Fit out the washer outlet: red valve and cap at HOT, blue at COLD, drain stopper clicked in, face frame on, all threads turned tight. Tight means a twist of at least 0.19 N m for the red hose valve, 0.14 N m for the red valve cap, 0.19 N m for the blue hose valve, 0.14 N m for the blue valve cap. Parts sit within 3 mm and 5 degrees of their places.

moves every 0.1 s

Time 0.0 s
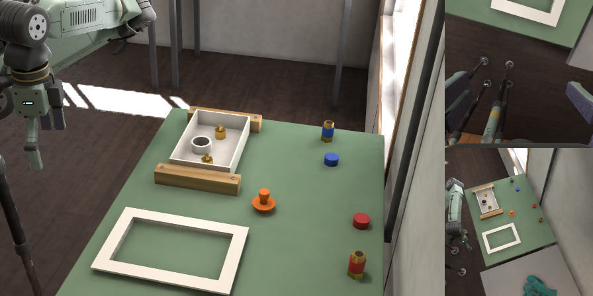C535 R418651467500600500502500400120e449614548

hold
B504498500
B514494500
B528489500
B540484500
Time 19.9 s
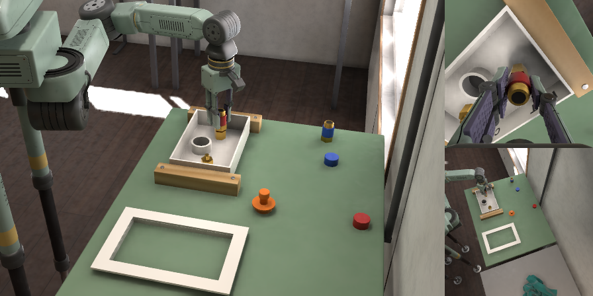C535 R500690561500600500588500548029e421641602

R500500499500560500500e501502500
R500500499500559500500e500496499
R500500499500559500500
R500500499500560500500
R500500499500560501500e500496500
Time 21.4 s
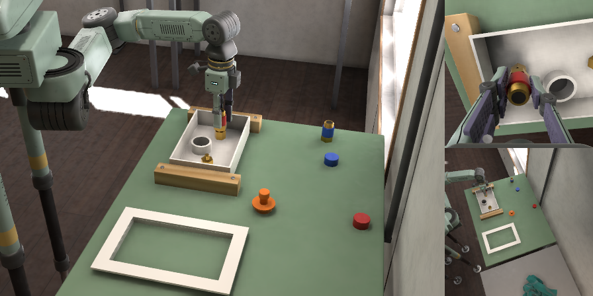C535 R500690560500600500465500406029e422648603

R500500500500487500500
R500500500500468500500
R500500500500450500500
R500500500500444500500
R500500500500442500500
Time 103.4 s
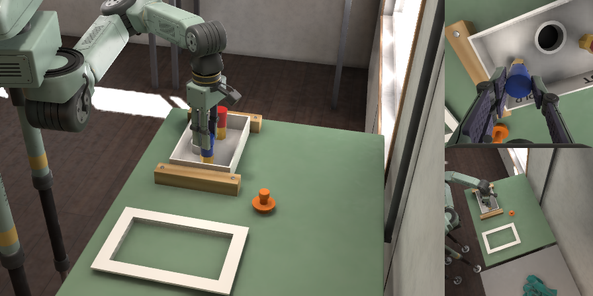C535 R492683527500600500564500577034e437636598

R501501500500558500500e501502500
R500501500500558500500e500498499
R500501500500558500500e502502499
R500501500500559500500e501500499
R500501500500558500500e502504500
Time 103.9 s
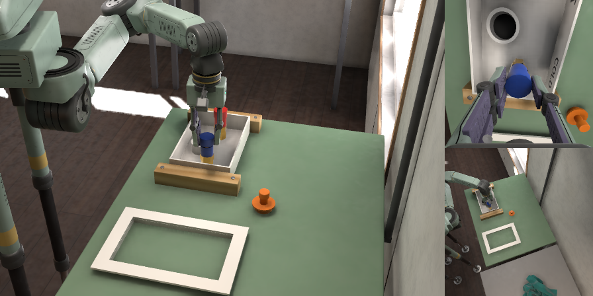C535 R492683527500600500597500477034e437636598

R500501500500559500500e501499499
R500501500500559500500e500500500
R500501500500559500500e500497499
R500501500500559500500e501502500
R500501500500559500500e500500500
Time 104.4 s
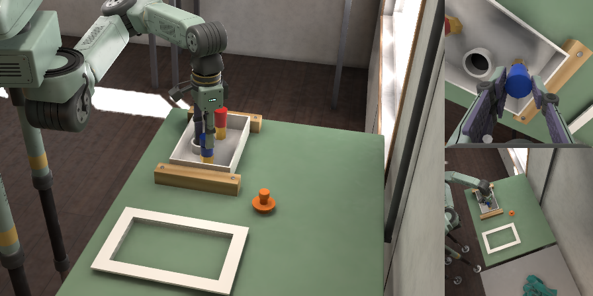C535 R492683527500600500522500402034e437637598

R500501500500558500500e502504500
R500501500500557500500e500500500
R500500500500554500500
R500500500500545500500e505512501
R500500500500527500500
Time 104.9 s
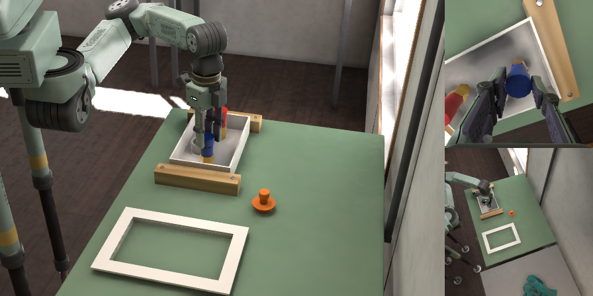C535 R492683527500600500437500422034e439639598

hold
R500500500500501500500
hold
R500500500500499500512
R500500500500495500500
R501500500500488500500
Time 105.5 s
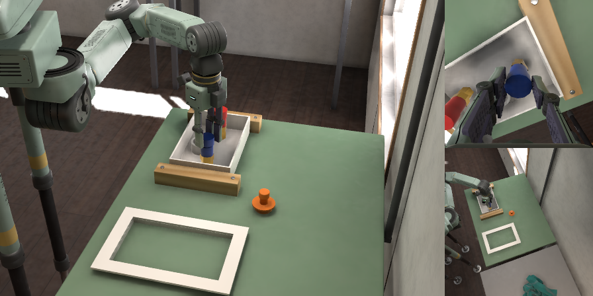C535 R492683527500600500433500425038e439640598

R501500500500469500500
R500500500500450500500
R500499500500444500500e488472497
R500500500500441500500
R500500500500440500500
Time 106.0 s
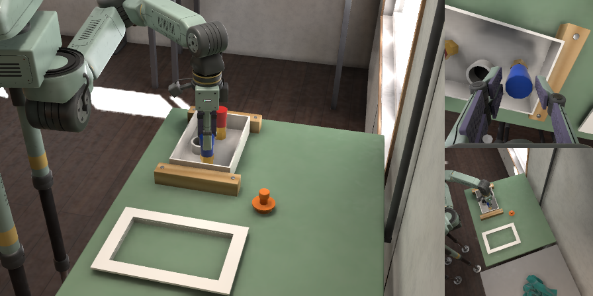C535 R492683527499600500514500401046e435628597

R500500500500441499500e493485497
R500500500500442500500e496491498
R500500500499441500500e498500500
R500500500500441500500e498498500
R500500500500442500500e500500500
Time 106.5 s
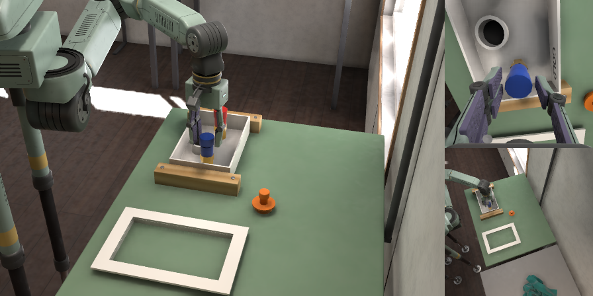C535 R492683527500600500596500471046e432623595

R500499500500442500500e500501501
R500500500500442500500e499500500
R500500500500442500500e500503501
R500500500500441500500e500501500
R500500500500440500500e500500500
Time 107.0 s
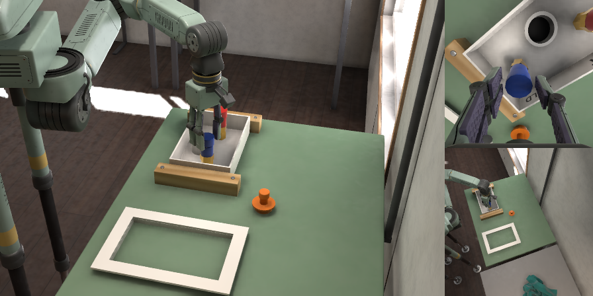C535 R492683527500600499569500572046e432624596

R500500500501440500500e500500501
R500500500501441500500e499496499
R500500500500442500500e500500500
R500500500500442500500e502504501
R500500500500446500460e501503501
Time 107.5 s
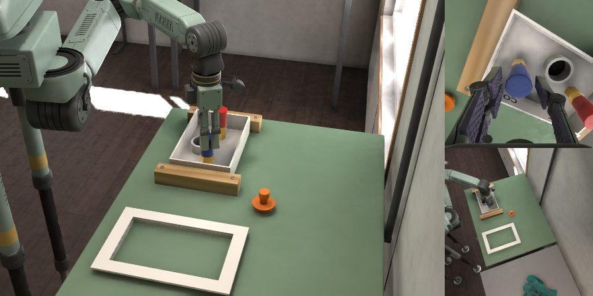C535 R492683527500600500465500594046e433624596

R500500500500470500460
R500500500500500500460
R500500500500529500460
R500500500500549500465
R500501500500558500500
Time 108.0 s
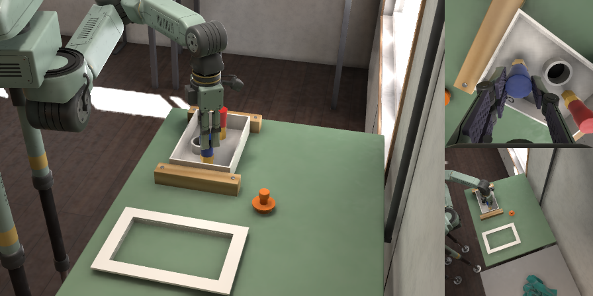C535 R492683527500600500467500595034e434629597

R500501500500560500500
R500501500500559500500e506516502
R500500500500559500500e503509501
R500501500500559500500e499499500
R500501500500560500500e501502500
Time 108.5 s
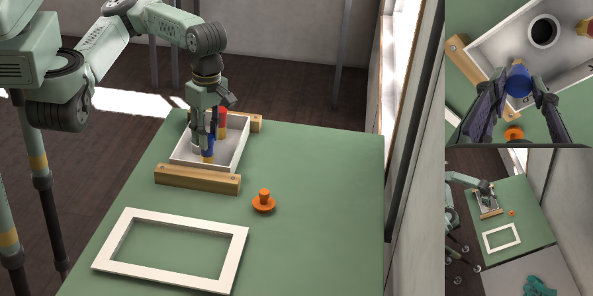C535 R492683527500600500579500562034e437636598

R500501500500559500500e500499500
R500501500500560500500e500498499
R500501500500559500500e499498500
R500501500500559500500e501503500
R500500500500560500500e500501500
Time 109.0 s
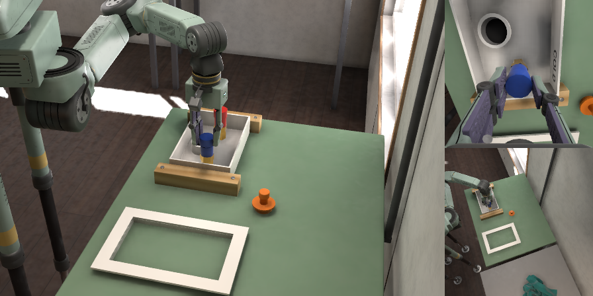C535 R492683527500600500590500457034e437637598

R500500500500560500500e499498500
R500501500500558500500e500500500
R500501500500559500500e500500500
R500501500500559500500e501502500
R500501500500560500500
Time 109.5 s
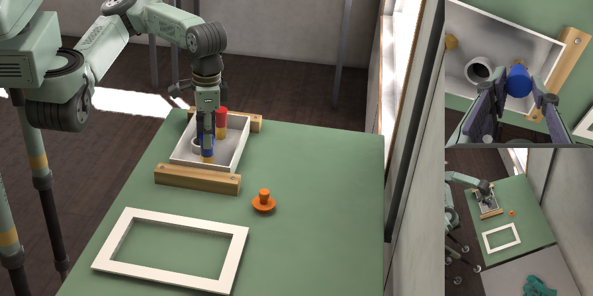C535 R492683527500600500500500400034e437637598

R500500500500560500500
R500500500500554500500
R500500500500534500500
R500500500500513500500
hold
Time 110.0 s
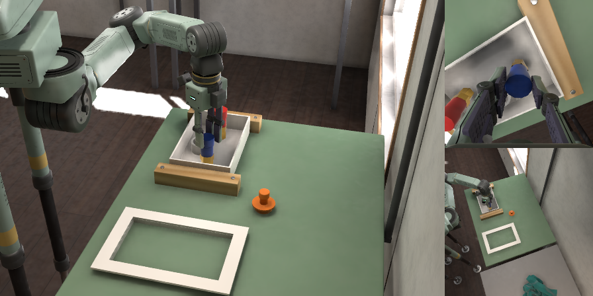C535 R492683527500600500431500428034e441646598

hold
R500500500500495500512
R500500500500487500500e497492500
R500500500500468500500
R500500500500450500500
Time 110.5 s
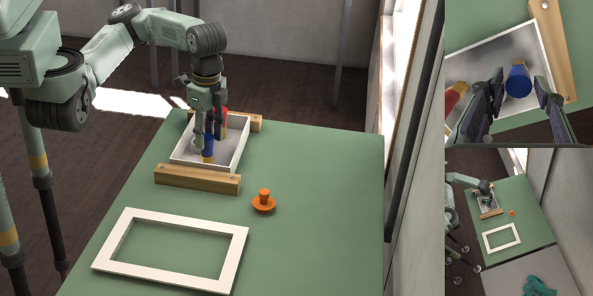C535 R492683527500600500451500413046e440642598

R500500500500443500500
R500500500500441500500e489474498
R500500500500440500500
R500500500500440500500
R501500500500441500500e488471495
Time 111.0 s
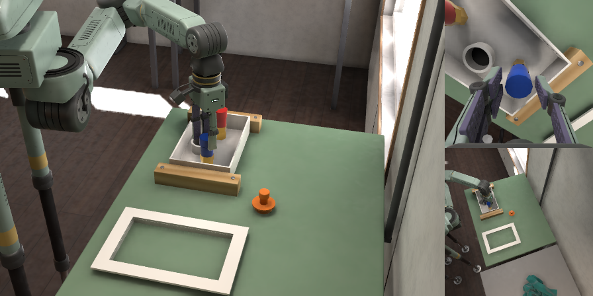C535 R492683527500600500555501417046e435628597

R500500500500440500500e492481496
R500499500500441499500e495491498
R500500500500441499500e498501501
R500500500500441500500e500504502
R500500500499441500500e500501500
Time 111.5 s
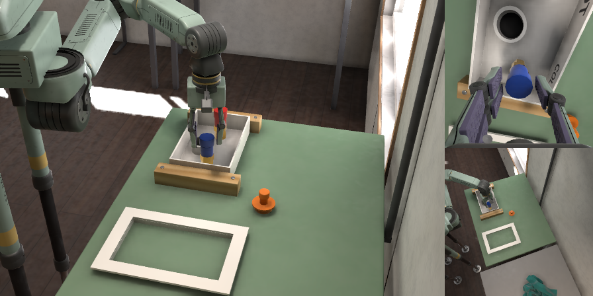C535 R492683527500600500599500514046e432624595

R500500500500440500500e500501501
R500500500500441500500e499497499
R500500500500442500500e500500500
R500500500500441500500e500499500
R500500500500441500500e499499500
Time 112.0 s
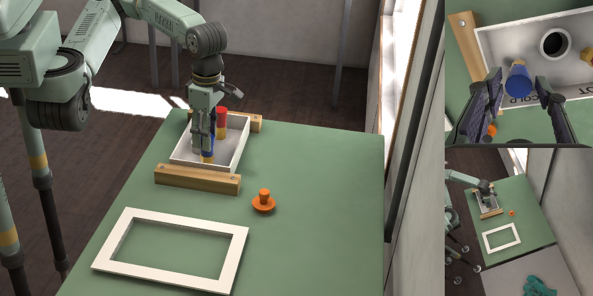C535 R492683527500600500530500596046e432623595

R500500500500442500500e501505501
R500500500500442500500e500501500
R500500500500445500460e502502500
R500500500500472500460
R500500500500501500460e503508502
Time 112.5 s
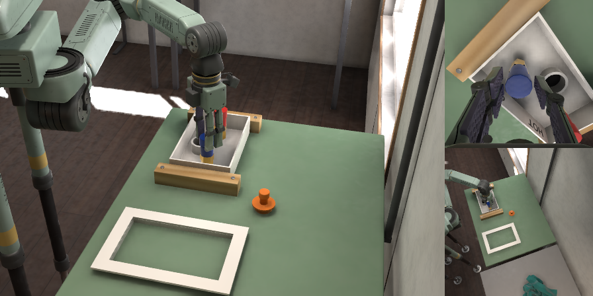C535 R492683527500600500442500581040e432624596

R500500500500529500460e506517504
R500500500500549500500
R500500500500557500500
R500500500500560500500
R500500500500560500500e505511501
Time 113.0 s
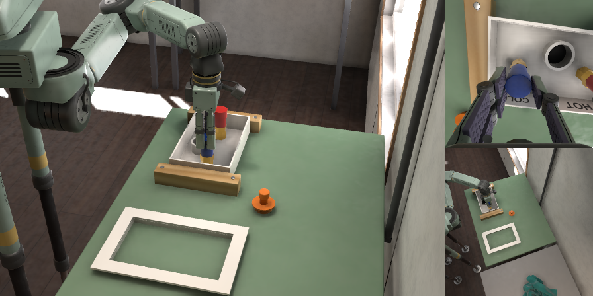C535 R492683527500600500523500597034e437636598

R500500500500559500500e502506501
R500500500500559500500e500500500
R500500500500560500500e500500500
R500500500500558500500e499497500
R500500500500560500500e500500500
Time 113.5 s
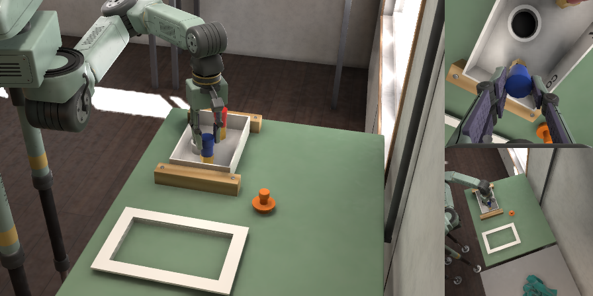C535 R492683527500600500598500522034e437636598

R500500500500559500500e500500500
R500500500500560500500e501502500
R500500500500559500500e500500500
R500500500500559500500e499498500
R500500500500558500500e500500500
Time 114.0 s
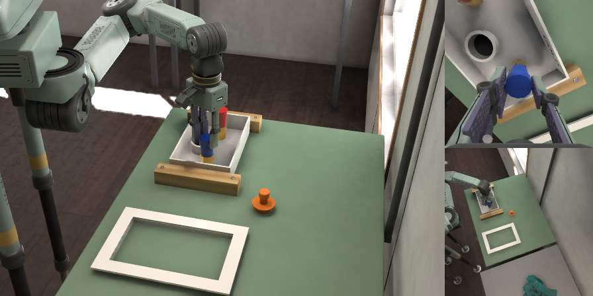C535 R492683527500600500562500422034e437637598

R500500500500559500500e499500501
R500500500500558500500e500502501
R500500500500560500500
R500500500500559500500
R501500500500556500500e508521501
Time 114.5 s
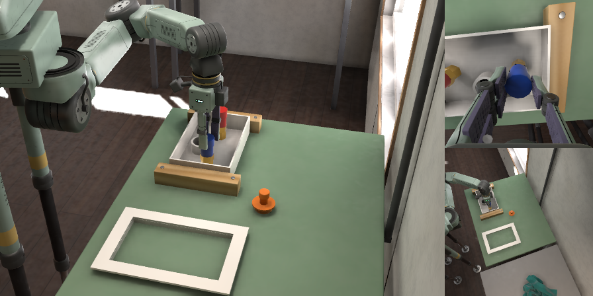C535 R492684527500600500456500410034e440642598

R501500500500535500500
hold
hold
hold
R501500500500495500512
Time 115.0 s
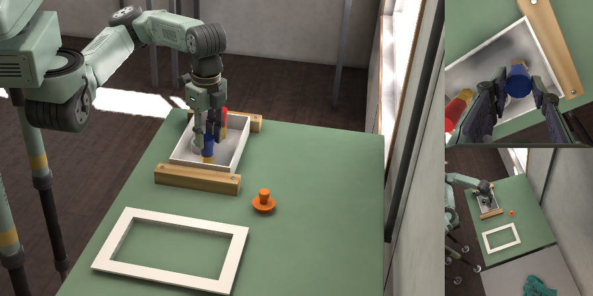C535 R492684527500600500431500428034e441645598

R501500500500487500500
R500500500500468500500
R499500500500450500500
R500500500500442500500
R500500500500441500500e489473498
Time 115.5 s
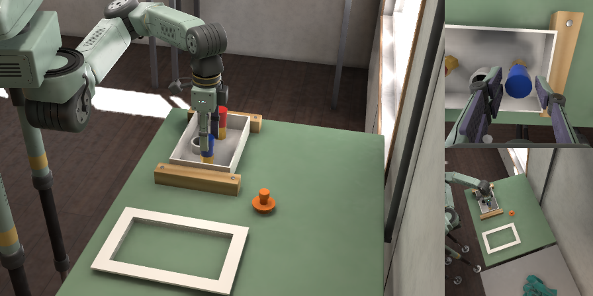C535 R492684527500600501492501400046e438637598

R500500500499442500500
R500500500499441500500
R500499500500441500500
R500500500500442500500e493482496
R500500500500441500500e495489498
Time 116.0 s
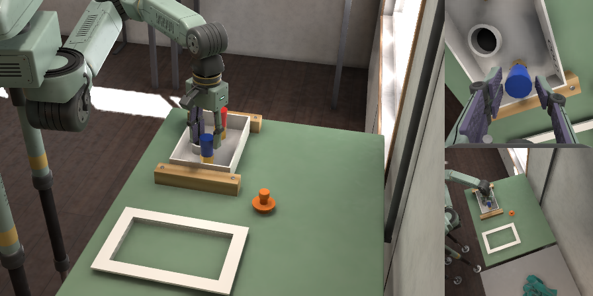C535 R492684527500600500587500450046e433624596

R500500500500442500500e499499500
R500500500500440500500e498499500
R500500500500441500500e500501500
R500499500500442500500e500501501
R500500500500441499500e499500500
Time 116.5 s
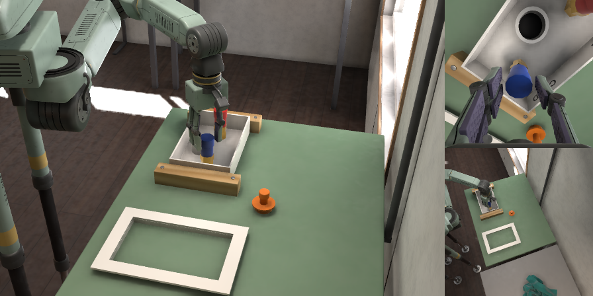C535 R492683527500600500583500556046e432623596

R500500500500441500500e501504501
R500500500500441500500e501501500
R500500500500441500500e500499499
R500500500500441500500e500501500
R500500500500440500500e500498499
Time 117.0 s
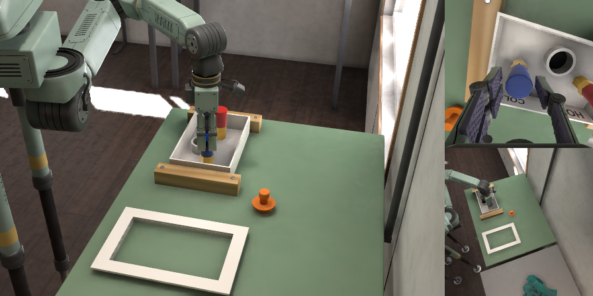C535 R492684527500600500485500599046e432624596

R500500500500446500460e502502500
R500500500500470500460e503508502
R500500500500500500460
R500500500500530500461
R500500500500550500500
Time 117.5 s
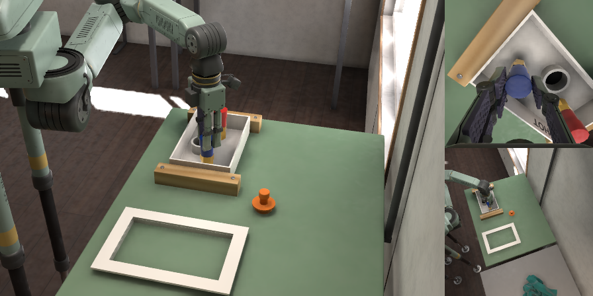C535 R492684527500600500450500587034e434628597

R500500500500558500500
R500500500500559500500
R500500500500559500500e505512501
R500500500500558500500e503508501
R500500500500558500500e500500500
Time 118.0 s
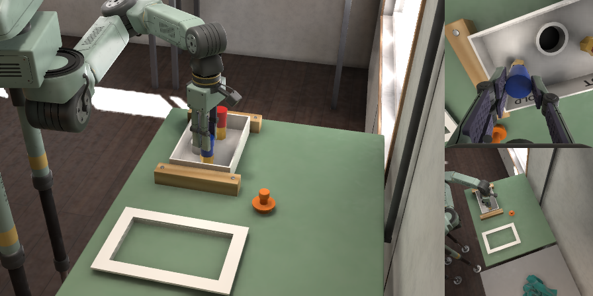C535 R492684527500600500553500585034e437638598

R500500500500560500500e499498500
R500500500500559500500e499498500
R500500500500559500500e501502500
R500500500500560500500e500500500
R500500500500559500500e501501500
